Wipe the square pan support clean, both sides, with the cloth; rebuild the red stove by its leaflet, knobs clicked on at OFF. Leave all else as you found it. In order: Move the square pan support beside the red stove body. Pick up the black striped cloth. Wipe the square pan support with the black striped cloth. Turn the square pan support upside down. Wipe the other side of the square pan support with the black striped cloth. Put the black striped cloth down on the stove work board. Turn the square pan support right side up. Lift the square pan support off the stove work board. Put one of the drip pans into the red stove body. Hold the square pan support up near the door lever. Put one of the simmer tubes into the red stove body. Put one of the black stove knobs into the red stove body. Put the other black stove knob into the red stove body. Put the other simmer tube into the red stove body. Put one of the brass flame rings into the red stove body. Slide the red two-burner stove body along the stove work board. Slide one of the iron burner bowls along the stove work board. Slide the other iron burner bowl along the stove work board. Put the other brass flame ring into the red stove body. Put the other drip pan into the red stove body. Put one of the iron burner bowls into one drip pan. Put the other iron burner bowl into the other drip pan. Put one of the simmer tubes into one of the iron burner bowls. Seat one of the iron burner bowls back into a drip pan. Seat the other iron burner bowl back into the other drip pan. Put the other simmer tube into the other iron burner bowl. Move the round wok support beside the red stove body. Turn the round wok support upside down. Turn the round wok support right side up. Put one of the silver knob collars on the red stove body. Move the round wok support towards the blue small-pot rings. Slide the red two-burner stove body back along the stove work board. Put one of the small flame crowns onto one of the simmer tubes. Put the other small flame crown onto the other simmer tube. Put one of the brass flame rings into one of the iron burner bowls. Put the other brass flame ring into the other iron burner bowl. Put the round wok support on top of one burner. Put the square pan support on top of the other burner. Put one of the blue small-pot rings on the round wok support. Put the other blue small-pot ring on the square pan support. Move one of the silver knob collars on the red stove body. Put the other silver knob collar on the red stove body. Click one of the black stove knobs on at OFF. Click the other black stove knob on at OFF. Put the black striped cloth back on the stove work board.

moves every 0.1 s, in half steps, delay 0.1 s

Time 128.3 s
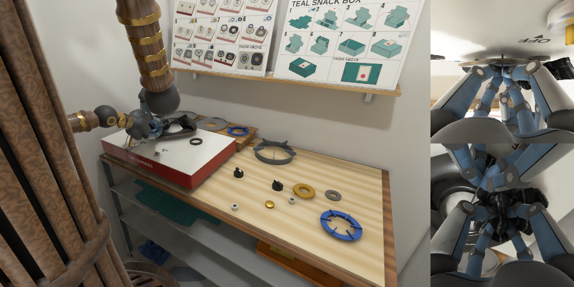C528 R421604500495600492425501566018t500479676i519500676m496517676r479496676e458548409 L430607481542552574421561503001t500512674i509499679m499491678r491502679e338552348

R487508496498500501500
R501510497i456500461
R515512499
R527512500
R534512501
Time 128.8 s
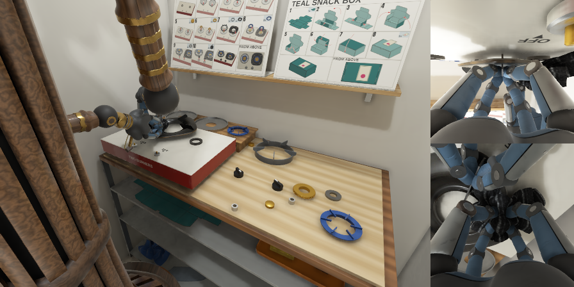C528 R419604501495600492425502566018t500480676i519500676m496517676r479497676e457548409 L430607481542552574421561503001t500512674i509499679m499491678r491502679e338552348

R533512499
R523510497
R508510494
R493508490
R478506489
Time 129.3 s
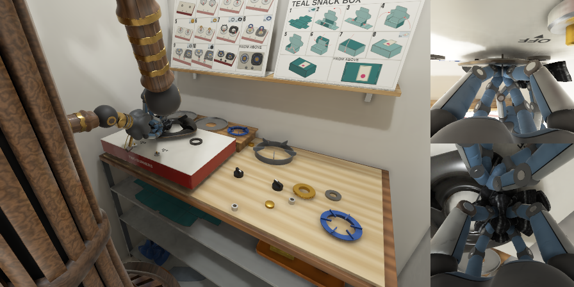C528 R424605501494599492425501566018t500480676i519501676m496518676r479497676e459549408 L431607481543552574421561503001t500512674i509499679m499491678r491502679e338552348

R470504486
R469504484
R478508487
R494508492
R509510495
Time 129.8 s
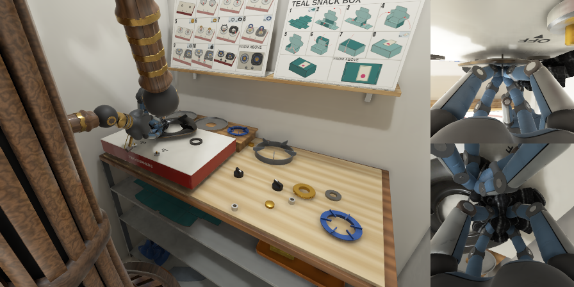C528 R419604499495600492425501567018t500479676i519500676m496517676r479497676e457549407 L430607481542552574421561503001t500512674i509499679m499491678r491502679e338552348

R521512498
R530512501
R535512502
R529512503
R514510502
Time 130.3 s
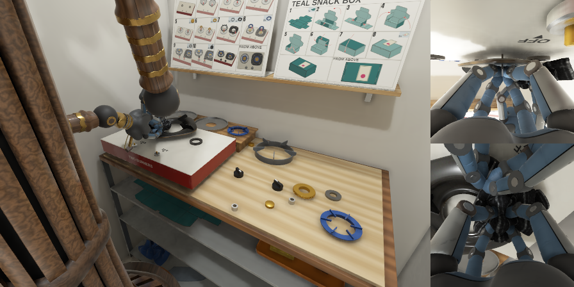C528 R424605499494599492425501566018t500480676i519501676m496518676r479497676e458549407 L430607481543552574421561503001t500512674i509499679m499491678r491502679e338552348

R498508501
R484508499
R472506498
R465504498
R467506497
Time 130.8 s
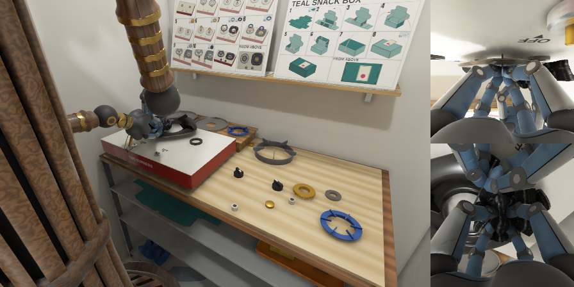C528 R422605500494599491425501567018t500479676i519500676m496517675r479496676e458549408 L430607481542552574421561503001t500512674i509499679m499491678r491502679e338552348

R476506497
R490508498
R506510499
R521512501
R532514502
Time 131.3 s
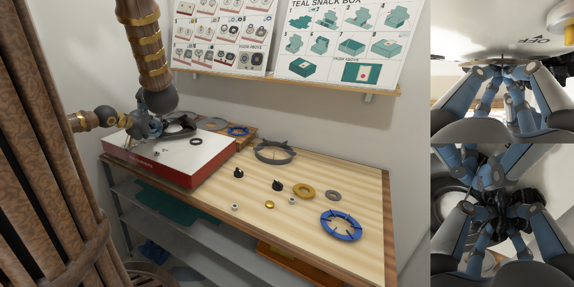C528 R419605500495600492425502566018t500479676i519500676m496517676r479497676e457548409 L430607481542552574421561503001t500512674i509499679m499491678r491502679e338552348

R536514500
R529512496
R520512492
R508510489
R501508488
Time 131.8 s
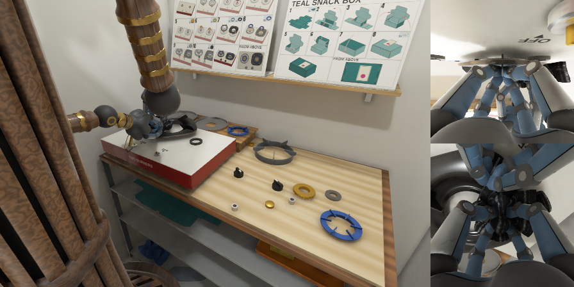C528 R425605501494599492425501566018t500480676i519501676m496518676r479497676e459549408 L431607481543552574421561503001t500512674i509499679m499491678r491502679e338552348

R501510488
R504510491
R509510495
R508510498
R500510500
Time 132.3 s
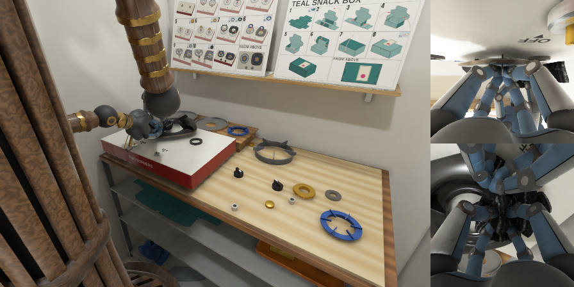C528 R425605500494599492425501566018t500480676i519501676m496518676r479497676e459549407 L430607481543552574421561503001t500512674i509499679m499491678r491502679e338552348

R496510500
R496510500
hold
R502510499
hold
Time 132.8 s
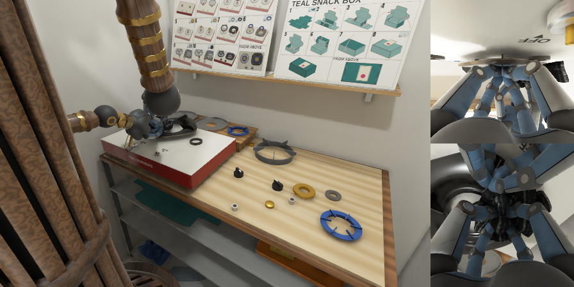C528 R425605500494599491425501566018t500479676i519500676m496517676r479496676e459549408 L430607481542552574421561503001t500512674i509499679m499491678r491502679e338552348

R496508497
R487506496
R473506496
R463506494
R459506494
R461504493
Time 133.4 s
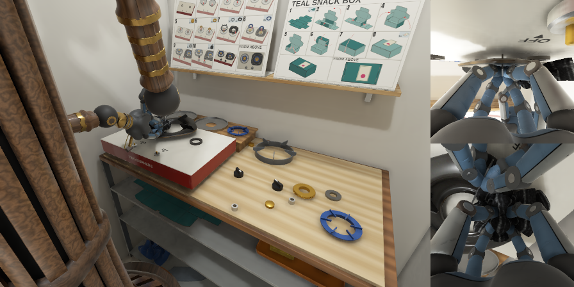C528 R421605500495599492425502567018t500479676i519500676m496517675r479496676e458548408 L430607481542552574421561503001t500512674i509499679m499491678r491502679e338552348

R465506493
R472508494
R479506495
R487506496
hold
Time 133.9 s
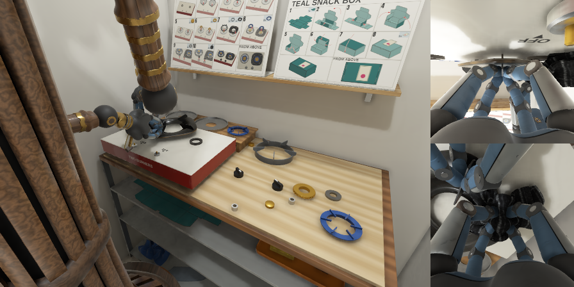C528 R414604500495600492425502567018t500479676i519500676m496517676r479497676e456548410 L430607481542552574421561503001t500512674i509499679m499491678r491502679e338552348

hold
hold
R499498498500500500500
Re492500502
R499502498498500501500
Re487500500
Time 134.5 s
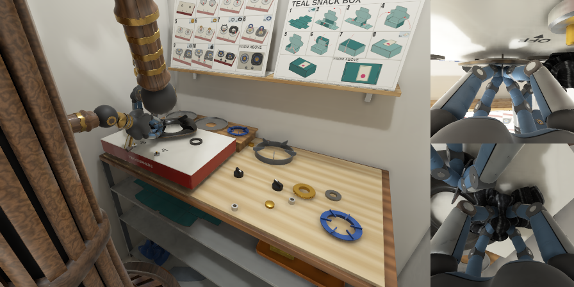C528 R413604500496600492425502566018t500479676i519500676m496517676r479497676e455548410 L431607481542552574421561503001t500512674i509499679m499491678r491502679e338552348

hold
R500500496e489500497
R502494495
R502480495500500500500
R504464495502500499500
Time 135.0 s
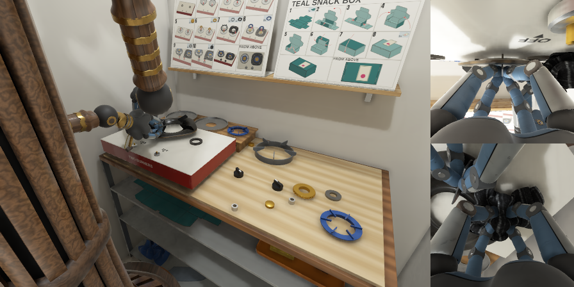C528 R413603499495600492425502566018t500479676i519500676m496517676r478497676e452548409 L431607481542552574421561503001t500512674i509499679m499491678r491502679e338552348

R518456500504500500500
R534458505506500499500
R553468511508500498500
R569476512510498497500
R580484502510498497500
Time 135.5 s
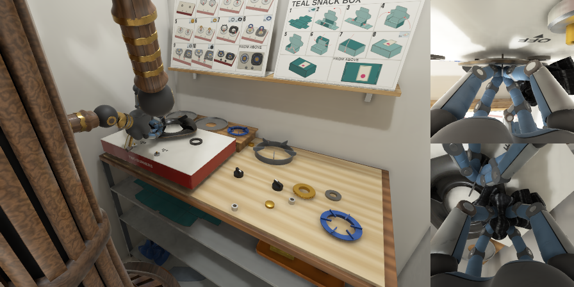C528 R420594501496600497425499566018t500480676i519501676m496518676r478497676e454549407 L431607481542552574421561503001t500512674i509499679m499491678r491502679e338552348

R585486490513498498500
R586488470513498500500
R586488449515498499500
R584488437516498501500i456499462
R584488428516498501500
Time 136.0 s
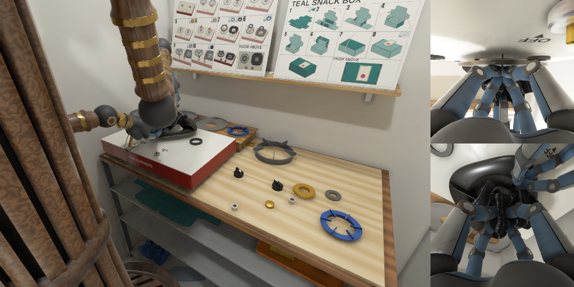C528 R443590496496600509424491564019t500480675i519501675m495518676r478497676e458554392 L431607481542552574421561503001t500512674i509499679m499491678r491502679e338552348

R583490426518500500500
R583490424518500500500
R578490420515498499500
R572492416513500498500m505454459
R565496413510500497500
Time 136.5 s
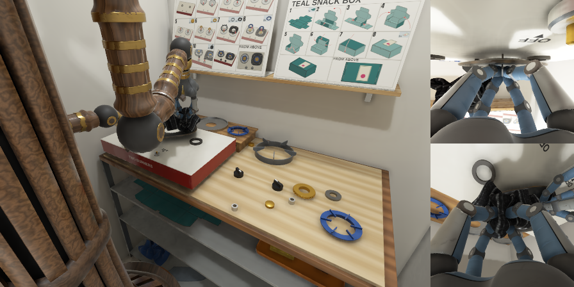C528 R466587476494597524423480560018t500480675i518502675m495518676r478497677e452557364 L431607481542552574421561503001t500512674i509499679m499491678r491502679e338552348

R561498408509500495500
R559500405506502495500
R556500404506502495500e480480409
R556500404506502495500e496476401
R556500404506502495500e502470398
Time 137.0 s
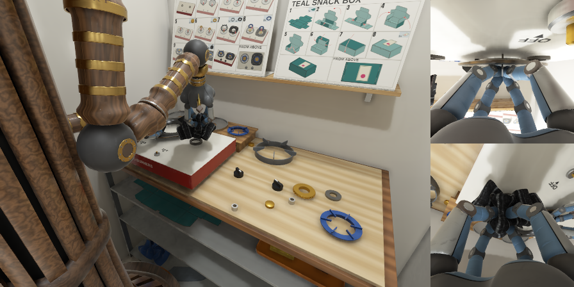C528 R483586452497595532422478559018t500480675i518502675m495518676r478497677e444553340 L431607481542552574421561503001t500512674i509499679m499491678r491502679e338552348

R552500413506502495500e504466406
R545500425506502495500e495468424
R531500446
R518498466504500498500e498482465
R508500485e506488477
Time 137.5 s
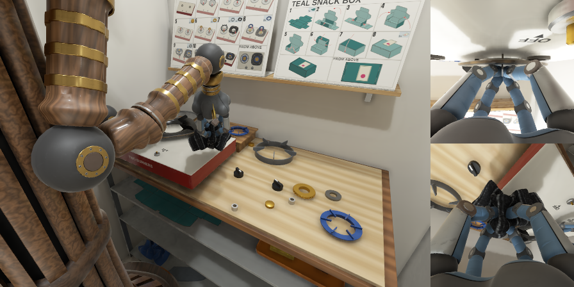C528 R496586430501593536422478559018t500480675i518502675m495518676r478497677e443545318 L431607481542552574421561503001t500512674i509499679m499491678r491502679e338552348

R503500496501502497500
Ri457498463
hold
hold
hold
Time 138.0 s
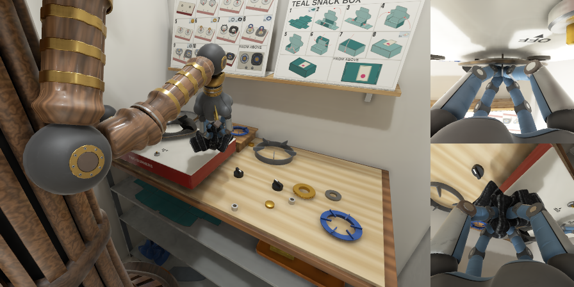C528 R498586428502593536422479559018t500480675i518502675m495518676r478497677e444544316 L431607481542552574421561503001t500512674i509499679m499491678r491502679e338552348

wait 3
L497500499500500500500
hold
R497498499 L497500499
hold
L497500499t500482487i462500470m501536471r538498470
Lt500495497i490500494m500510494r510500494
Lt500501500i501500500m500499500r499500500
Lt500502500i502501500m499498500r498501500
Lt500502499i502501499m499498499r498501499
Lt500502499i502501499r498501499
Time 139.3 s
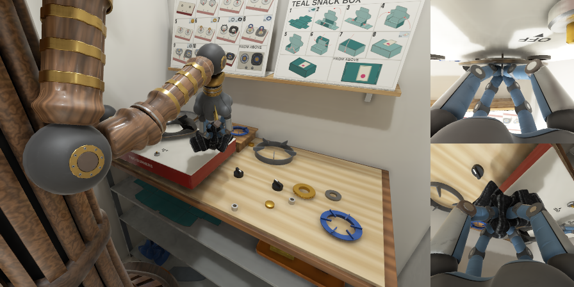C528 R498586428502593536422479559018t500480675i518502675m495518676r478497677e444544316 L431607481542552574421561503006t500514674i512499680m498488679r488502680e338552348

Lt500509501i509501499m500492499r491500499
Lt500515504i517502500m501488500r487499500
Lt500516505i519502501m502489501r489498501
Lt500516506i518502502r493498501
Lt500507505i509502503m501497501
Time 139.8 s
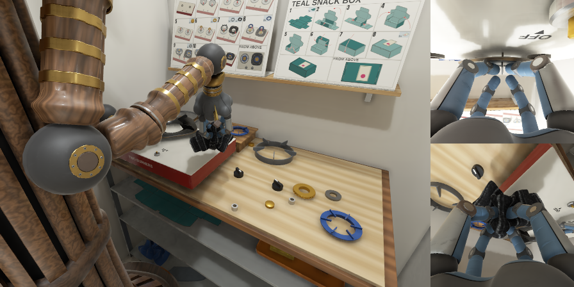C528 R498586428502593536422479559018t500480675i518502675m495518676r478497677e444544316 L431606481542552574421561503026t500523675i521498676m499478678r477502678e338552348

L494504496t500503504i502502503r499499500
L493498495496498502500t500501503
L492486493t500503501i502502501m500502499r502500499
L495472494495500503500t500497499i494502497m500509496r510500496
L497462499488500508500t500500501i500500501m500499500r499500500
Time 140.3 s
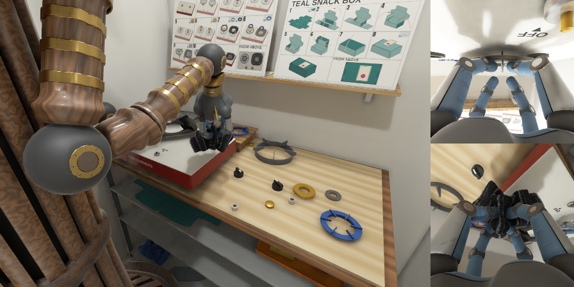C528 R498586428502593536422479559018t500480675i518502675m495518676r478497677e444544316 L430604480541553574420560501031t500526678i526500678m500475679r475500679e338551347

L504460507481500512500t500500501r497500501
L509466518473500514500i503500502
L515472526466500517500
L517478529461500520500
L517478529461502520500
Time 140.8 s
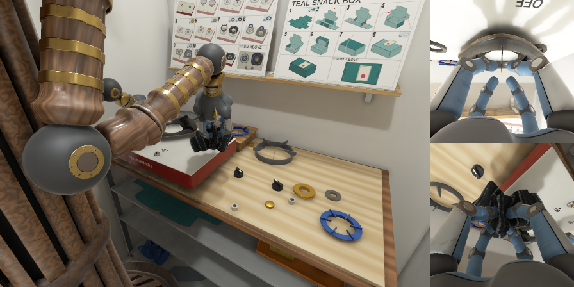C528 R498586428502593536422479559018t500480675i518502675m495518676r478497677e444544316 L431596483534571562414550490031t500526679i526500679m500475678r475500679e339555361

L516480528464502521500
L513482525465502520500
L512482523468500516500
L511482521472500515500
L507486514477500512500
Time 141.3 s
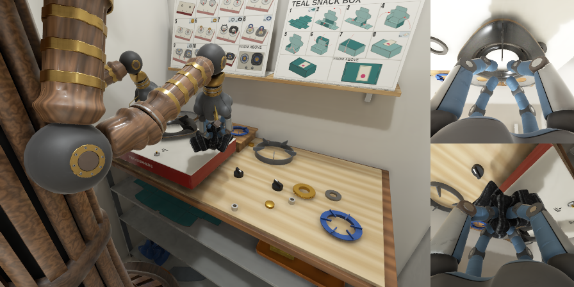C528 R498586429502593536422479559018t500480675i518502675m495518676r478497677e444544316 L435593489519591536407529478032t500526679i526500679m500474679r474500679e345555398

L505490509486500507500
L502496504493500504500
hold
L496498497
hold
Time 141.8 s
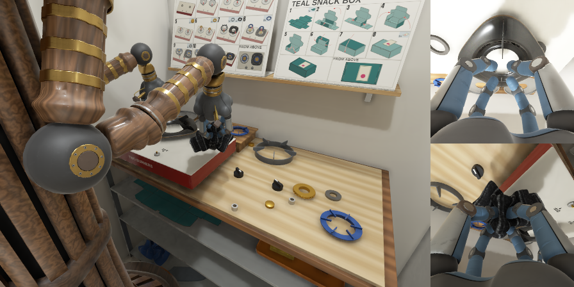C528 R498586428502593536422479559018t500480675i518502675m495518676r478497677e444544315 L436591491513596525405519475032t500526679i526500679m500474679r474500679e348552412

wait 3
L497500499
hold
hold
L497498499
hold
Lt500504502i504500502m500495502r495500502
Lt500530507i530500507m500470507r470500507
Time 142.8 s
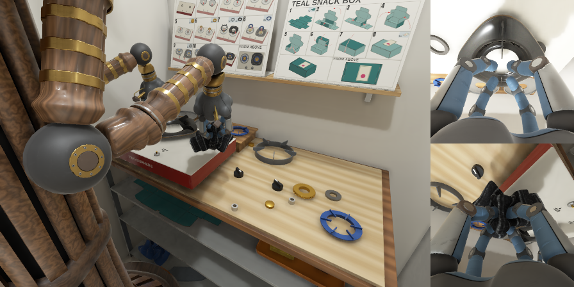C528 R498586428502593536422479559018t500480675i518502675m495518676r478497677e444544315 L436591492513596525405520475032t500526679i526500679m500474679r474500679e348552412

Lt500570503i571500503m500429503r429500503
Lt500587489i591500489m500409489r409500489
Lt500571478i582500475m500418475r418500475
Lt500544476m500451477r451500477
hold
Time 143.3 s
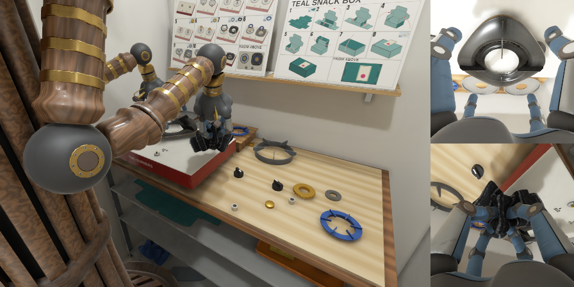C528 R498586428502593536422479559018t500480675i518502675m495518676r478497677e444544315 L436591492513596525405519475195t500617674i616500676m500384675r384500675e348552412

hold
hold
hold
hold
hold
L502504508495502503500
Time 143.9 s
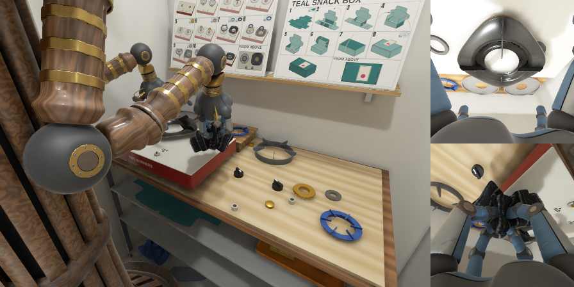C528 R498586428502593536422479559018t500480675i518502675m495518676r478497677e444544315 L436591492513596525405519475195t500637659i638500662m500363662r362500662e348552412

L509510518489502505500
L518520536482504509500
L525528548475504513500
L525532550473504514500
L521530541477504512500
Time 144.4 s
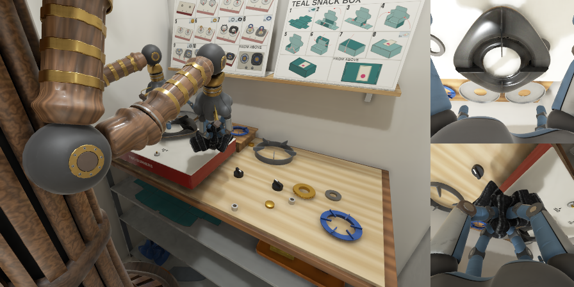C528 R498586428502593536422479559018t500480675i518502675m495518676r478497677e444544315 L440596498506599512403509475195t500637659i638500662m500363662r362500662e354545428

L512524523486502507500
L502514508
L497506499
hold
hold
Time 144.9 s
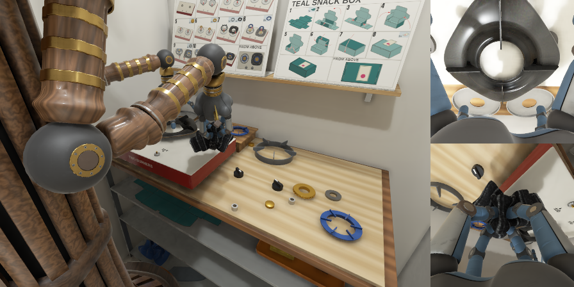C528 R498586428502593536422479559018t500480675i518502675m495518676r478497677e444544315 L443602504500600500403500476195t500637659i638500662m500363662r362500662e361537439

hold
hold
hold
hold
L499504498
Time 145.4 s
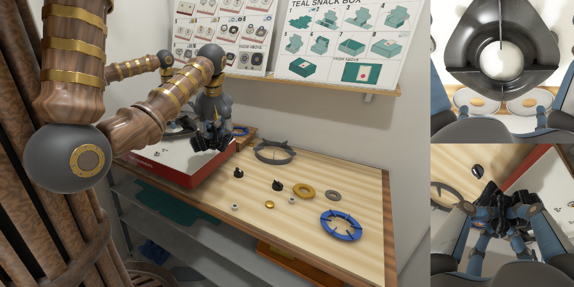C528 R498586428502593536422479559018t500480675i518502675m495518676r478497677e444544315 L443602504500600500403500476195t500637659i638500662m500363662r362500662e361537439

L499510498498498501500
L500518500
L500526500500496500500
L499530498
L496532497
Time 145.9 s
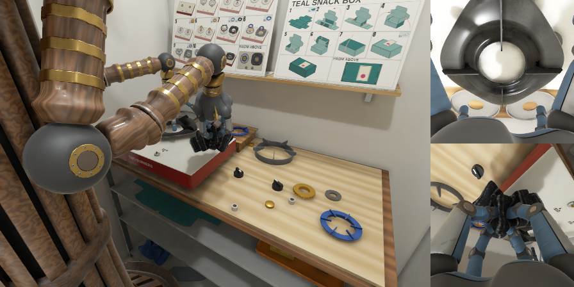C528 R498586428502593536422479559018t500480675i518502675m495518676r478497677e444544315 L444606504500600499403500475195t500637659i638500662m500363662r362500662e362536440

L497530499
L498526496
L499518498
L497510499t500496503i497500502m500503502r503500502
L497502499t500491508i490500505m500510505r510500505
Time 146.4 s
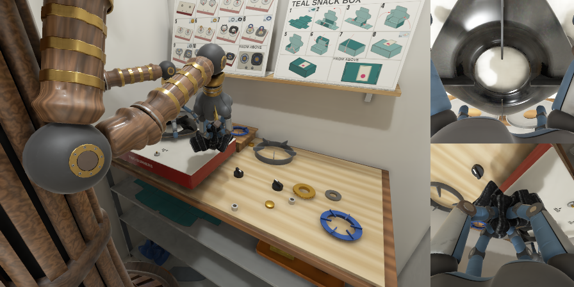C528 R498586428502593536422479559018t500480675i518502675m495518676r478497677e444544315 L444614504500600499403499474195t500637659i638500662m500363662r362500662e363537439

Lt500488511i487500508m500513508r513500508
Lt500490508i488500507m500512507r512500507
Lt500500499i502500499m500498499r502500502
Lt500487504i481500508m500520508r519500507
Lt500471510i455500514m500546514r544500513
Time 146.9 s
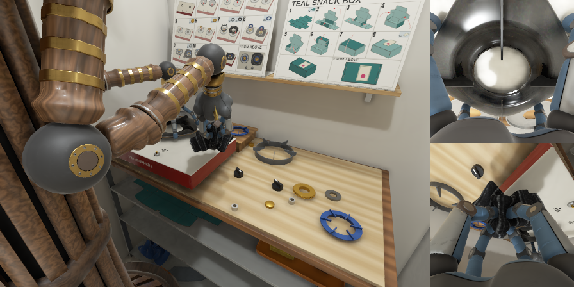C528 R498586428502593536422479559018t500480675i518502675m495518676r478497677e444544315 L444614504500600500403500474195t500629667i630500666m500370667r371500667e363537439

Lt500457512i433500514m500567513r565500513
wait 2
Lm501565513
L499494498
L498484496
L498468496499500498500
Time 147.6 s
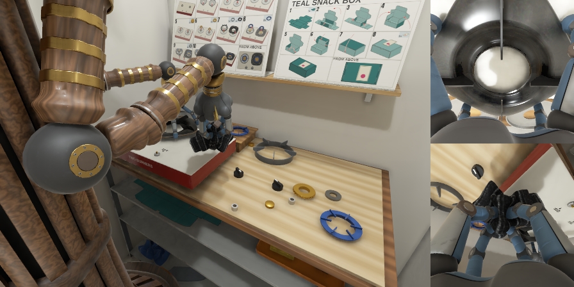C528 R498586428502593536422479559018t500480675i518502675m495518676r478497677e444544315 L444614504500600499403500474195t500626667i628499667m500373667r374500668e363537439

L499454494500500496500
L500444487497502490500
L503442476493506481500
L507448465489508470500
L509456457487510462500
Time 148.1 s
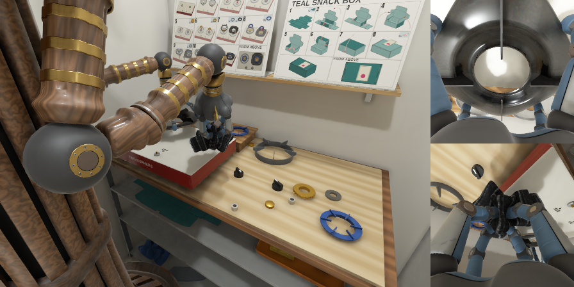C528 R498586428502593536422479559018t500480675i518502675m495518676r478497677e444544315 L445603502508600497403507476195t500626667i628499667m500373667r374500668e359539437

L509460453485512458500
L509462448483512455500
L511462447483512455500
L510462450483512455500
L510462454483514455500t500458511i435502513r562499512
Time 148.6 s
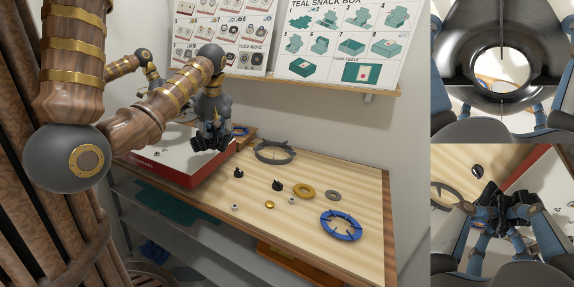C528 R498586428502593536422479559018t500480675i518502675m495518676r478497677e444544315 L449592488544588482411541483195t500627667i628499667m500373667r374500668e350547424

L509464460483512455500
L506462468483512455500
L504462473483512455500
L502462479485512454500
L502462481484512452500
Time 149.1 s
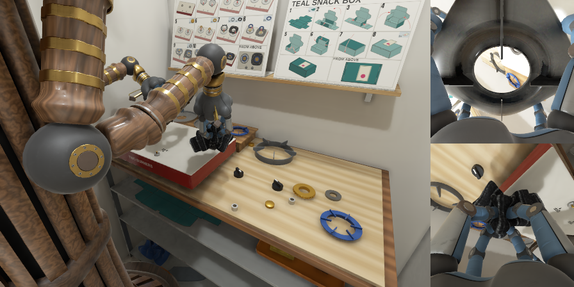C528 R498586428502593536422479559018t500480675i518502675m495518676r478497677e444544315 L453581478572559463433573484195t500627667i628500667m500373667r374500668e346551416

L502460481483514453500
L503460480483514455500
L504462482483512455500
L504462482483512455500
L503466483486512460500
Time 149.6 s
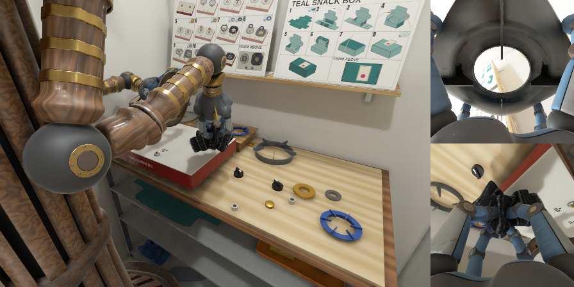C528 R498586428502593536422479559018t500480675i518502675m495518676r478497677e444544315 L455569472584517448468592477195t500627667i628500667m500373667r374500668e346550418

L503470485490508467500
L502478490493506477500
L500486491494504485500
hold
L498496496
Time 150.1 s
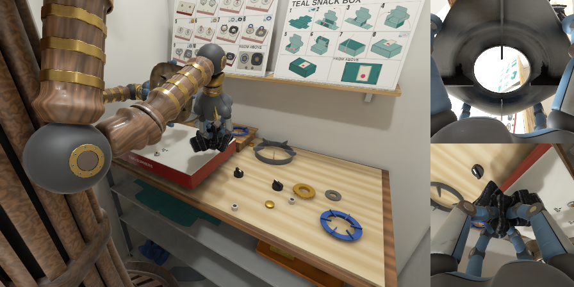C528 R498586428502593536422479559018t500480675i518502675m495518676r478497677e444544315 L456562469580489442492595470195t500627667i628500667m500373667r374500668e349548421

L499496498500500500500
hold
hold
R496494502506500504500
R494486505509498509500
R489478510514496515500 Lt501457512i434501514m501565513r561499513
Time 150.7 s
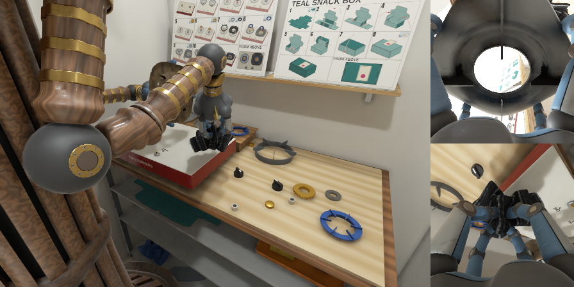C528 R498586429501593537422477558018t500481675i518502675m495518677r478497677e444544315 L456562469580488442492595470195t500627667i628500667m500373667r374500668e349548421

R486470516520492521500
R483462520526490529500
R481456523531490534500m505453458e510508515
R480454526533490535500e520504508
R480456526534488536500t500529479e519508515
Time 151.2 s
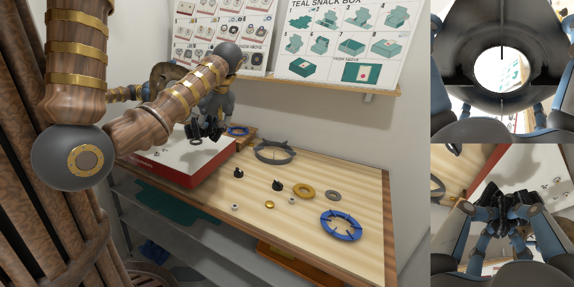C528 R493577434479582553426451546018t500482674i518503675m495519677r478498677e445546318 L456562469580488442492595470195t500627667i628500667m500373667r374500668e349548421

R480456526533488537500e510514529
R480456526533488537500m505452457e506516538
R478456527533488537500m505452456e506514538
R478456527533488537500
R480456526533490537500t500527481
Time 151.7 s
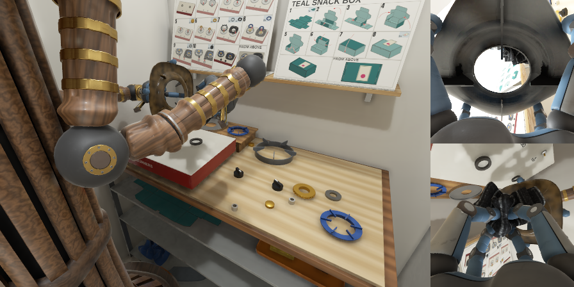C528 R487565443449551569445419520017t500483673i518504675m495520678r478499677e447549325 L456562469580488442492595470195t500627667i628500667m500373667r374500668e349548421

R477456525532490535500 Lt501457511i434501513r560499512
R469454523529490530500 Lt501457511
R460454518522492525500 Lt501457512
R449450510515494517500 Lt501457512
R438448502510496511500 Lt501457512
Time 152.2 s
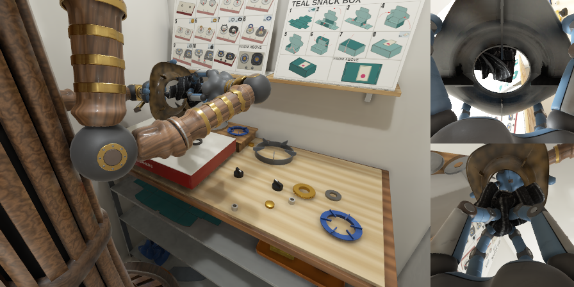C528 R479552450433516572470405493017t500485672i518505675m495521679r478500677e448551331 L456562469580488442492595470195t500627667i628500667m500373667r374500668e349548421

R432446499 Lt501457512
R431448497e492482454 Lt501457512
R437460501e507480452 Lt501457512
R445474506e507486465 Lt501457512
R454486512 Lt501457512
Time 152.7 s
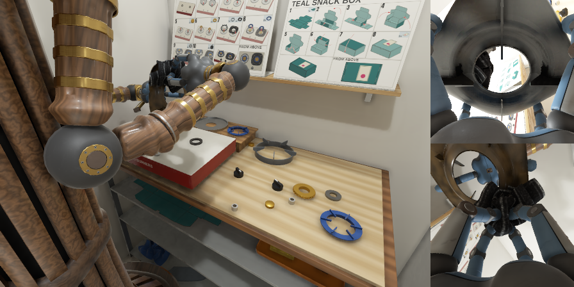C528 R462538451431511572473404490017t500485672i518505675m495521679r478500677e446547321 L456562469580488442492595470195t500627667i628500667m500373667r374500668e349548421

R460498514 Lt502457512
R463510503 Lt502457512
R468524490 Lt502457512
R471538474 Lt502456512i433501514
R476552465 Lt502456512
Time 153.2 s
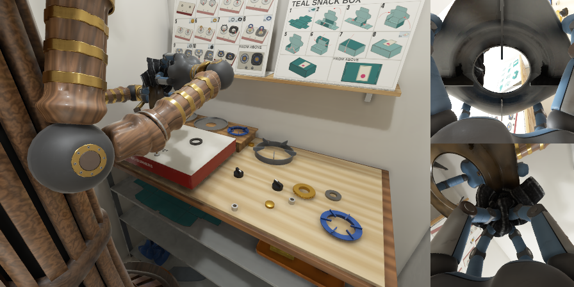C528 R453539453431511572474404489017t500485672i518505675m495521679r478500677e444544315 L455562470580487441493595470195t500627667i628500667m500373667r374500668e349548422

R481566463501500502500e497474459 Lt500450514i428500513m500572512r571500512
R485576467e502480465
R491580473e499490485
R494582483
R500582496 Lt500451514i430499514m499569513r569499513
